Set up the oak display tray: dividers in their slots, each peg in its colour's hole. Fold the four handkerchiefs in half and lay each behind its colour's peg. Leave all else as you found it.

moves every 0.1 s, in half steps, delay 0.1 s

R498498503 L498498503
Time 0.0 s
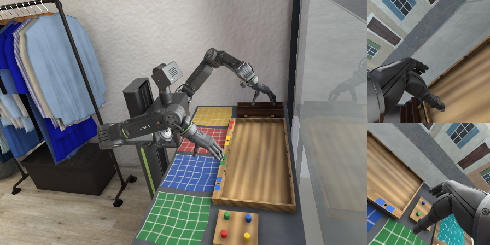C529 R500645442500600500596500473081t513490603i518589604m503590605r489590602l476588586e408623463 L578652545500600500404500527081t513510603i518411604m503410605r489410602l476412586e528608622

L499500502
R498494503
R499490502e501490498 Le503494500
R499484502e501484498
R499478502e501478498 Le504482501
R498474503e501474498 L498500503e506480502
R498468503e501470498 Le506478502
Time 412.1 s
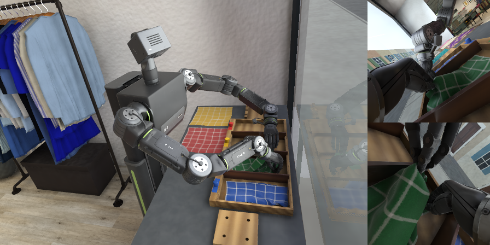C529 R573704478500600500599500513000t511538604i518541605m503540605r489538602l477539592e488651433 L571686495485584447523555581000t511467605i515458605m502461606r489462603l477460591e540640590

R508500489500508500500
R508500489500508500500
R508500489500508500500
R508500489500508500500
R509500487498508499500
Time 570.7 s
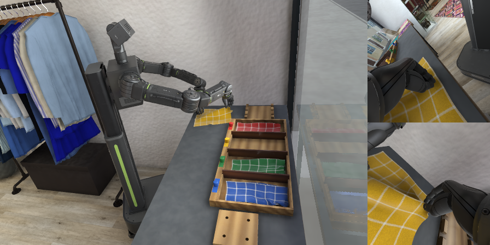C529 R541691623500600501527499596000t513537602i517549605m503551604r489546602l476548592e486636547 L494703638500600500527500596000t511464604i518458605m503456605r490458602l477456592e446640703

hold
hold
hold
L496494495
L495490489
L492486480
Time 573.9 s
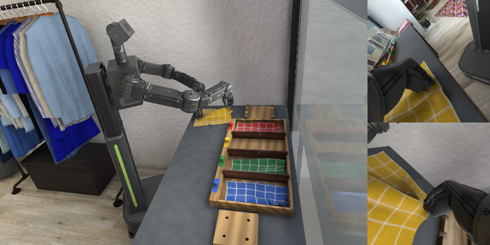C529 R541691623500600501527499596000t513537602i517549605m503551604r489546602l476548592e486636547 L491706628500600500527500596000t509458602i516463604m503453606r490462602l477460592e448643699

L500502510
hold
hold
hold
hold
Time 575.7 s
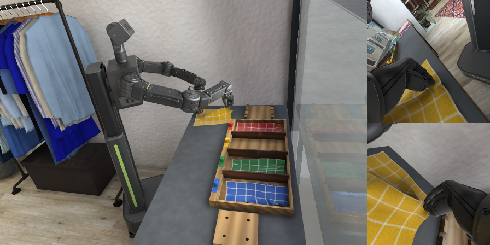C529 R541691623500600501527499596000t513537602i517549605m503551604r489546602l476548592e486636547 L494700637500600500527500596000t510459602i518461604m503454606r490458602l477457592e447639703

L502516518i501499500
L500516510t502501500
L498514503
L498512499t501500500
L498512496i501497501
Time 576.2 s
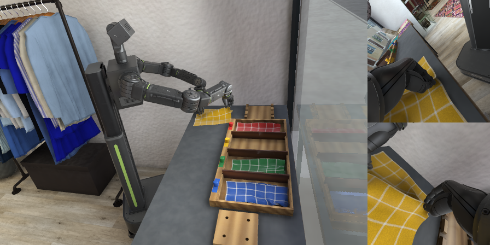C529 R541691623500600501527499596000t513537602i517549605m503551604r489546602l476548592e486636547 L495704639500600500527500596000t510461602i518463604m503454606r490458602l477456592e446640703

L496510495t501500500
L496510495
L496508495t502494498i500504499m500503499r500504500l500504500
Lt503488495i499507497m500505498
L498504496t503487495
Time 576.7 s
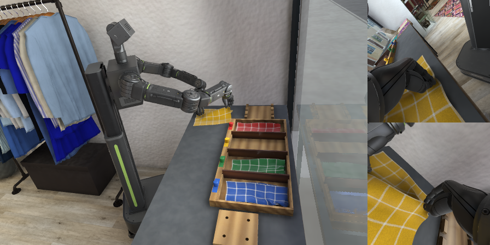C529 R541691623500600501527499596000t513537602i517549605m503551604r489546602l476548592e486636547 L494706638500600500527500596000t510459601i520465603m503455605r490461602l477459592e446641702

L498502496t503489495
L498502496m501505498
L497502493t503489495i497505498
L497502493t504489496
L497502490
L497500490t503489495
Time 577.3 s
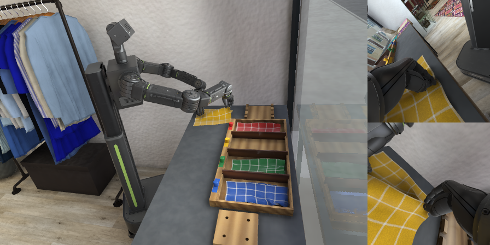C529 R541691623500600501527500596000t513537602i517549605m503551604r489546602l476548592e486636547 L494706637500600500527500596000t512458602i520465603m503456605r490462602l477460592e446641702

L495500489
L495500489
L495500489m500504498
hold
L497500493
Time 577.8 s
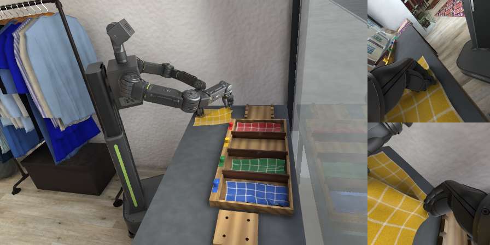C529 R541691623500600501527499596000t513537602i517549605m503551604r489546602l476548592e486636547 L494706636500600500527500596000t512457602i520464603m503456605r490462602l477460592e447642701

hold
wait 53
L497498500t503488494i496506497m501504498
L497494500t503487494i496507497
L498490503
L499484504
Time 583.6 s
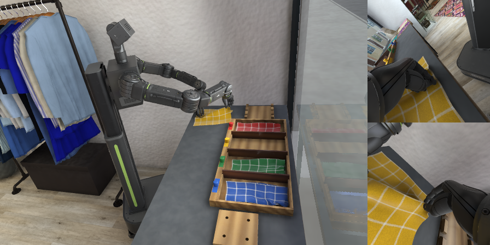C529 R541691623500600501527499596000t513537602i517549605m503551604r489546602l476548592e486636547 L494706635500600500527500596000t512457602i520464603m503456605r490462602l477460592e447642701

L501478506
L502474504t503488494
L503472502t502497498i498499500m500499499r499493501l498494501
L504474501t501516503i499486503m500489501r499483502l497483502
L505476496t502525503i498472502m500481500r499478501l500474500
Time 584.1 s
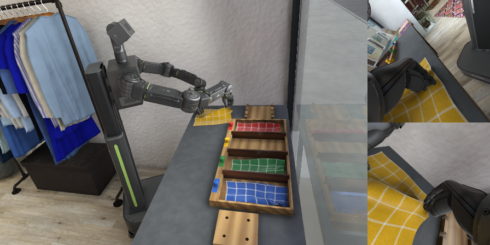C529 R541691623500600501527499596000t513537602i517549605m503551604r489546602l476548592e486636547 L494701636500600500527500596000t511457601i519463604m503454605r489458603l476457593e447640702

L506480492t501529503i500473502m500484500r500480499l501480499
L508486486t501521501i499482500m500489500r501488498l502490498
L509490484t500510500i499493499m500495500r501493499l501495499
L510498483
L509502484
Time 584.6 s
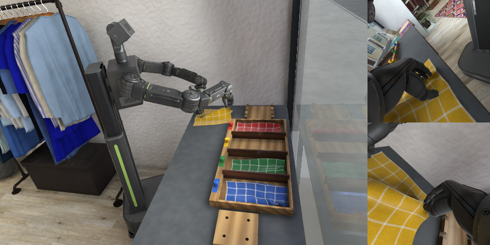C529 R541691623500600501527499596000t513537602i517549605m503551604r489546602l476548592e486636547 L496698634500600500527500596040t512487605i517434605m503434605r489434602l476432592e449639701

L508510486503500500500
L505514486
L504520488
L501522491e509504484
L499520494
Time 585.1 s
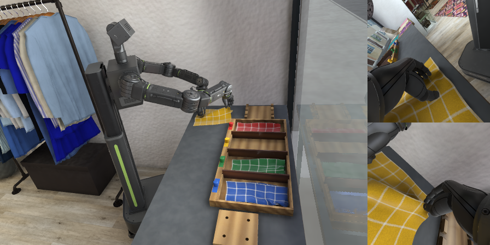C529 R541691623500600501527499596000t513537602i517549605m503551604r489546602l476548592e486636547 L498701632500600501527499596041t512488605i517434605m503434605r489433602l476432592e451640697

L500518497
L498516499
L497514500
L497512500
L497508500
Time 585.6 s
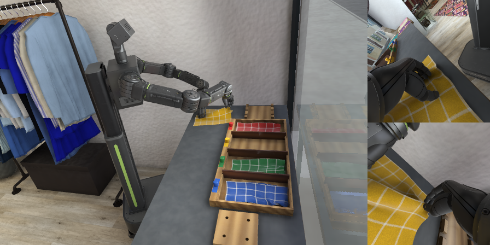C529 R541691623500600501527499596000t513537602i517549605m503551604r489546602l476548592e486636547 L498705631500600501527499596041t512488605i517434605m503434605r489433602l476432592e451641696

L498506499
L498504499
L498504499
hold
hold
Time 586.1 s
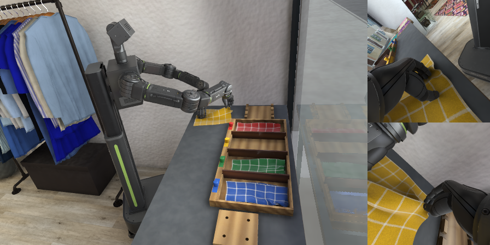C529 R541691623500600501527499596000t513537602i517549605m503551604r489546602l476548592e486636547 L498706631500600501527499596041t512488605i517434605m503435605r489433602l476432592e451642696

Lt500498500i500502500m500501500r500502500l500502500
L499502502t501494499r500506500l500506500
Lt501489499i500505500m500502500
L499502504t501483497i500508499m500504499r500504500
L500502507t501481495i500512498m500506499r500503500l501502500
L501502508t501485495i500513498m500507499r500503500l501503500
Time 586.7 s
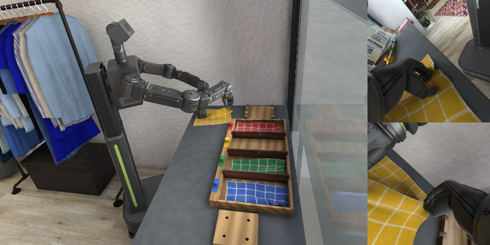C529 R541691623500600501527499596000t513537602i517549605m503551604r489546602l476548592e486636547 L498706632500600501527499596014t514467601i518442604m503440604r489440602l477438592e451642696

L500502507t499510503i500499501m500500501r500501500l500501500
L500500507i500497502m500500502
Lr500499500
L499502504i500497501
Lt500502500i500497500
